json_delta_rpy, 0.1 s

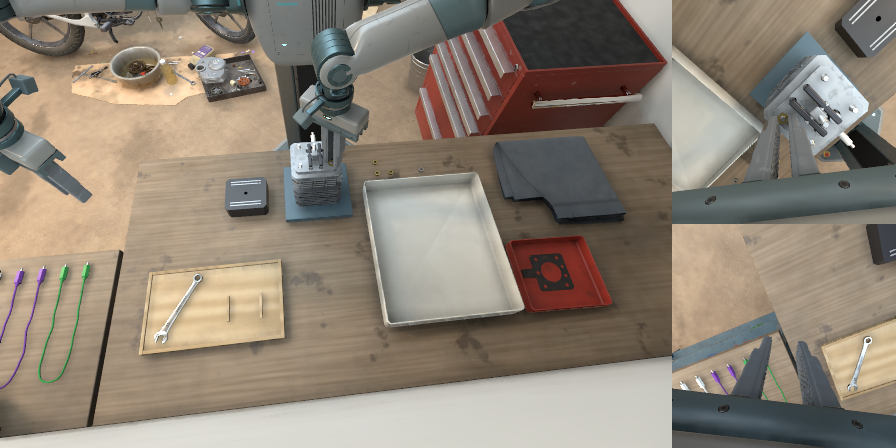R 559 -511 226, 0 0 -100, 52 85 0, 33. L 503 20 186, 0 0 -100, -61 -79 0, 12. Base. Camera 973 -44 813, -43 7 -90, 12 99 2

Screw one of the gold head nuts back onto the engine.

{"left": {"position": {"x": 1.5, "y": 0.4, "z": -0.1}, "rotation": {"roll": -0.1, "pitch": 0.0, "yaw": -12.0}, "grip": 0.00}}
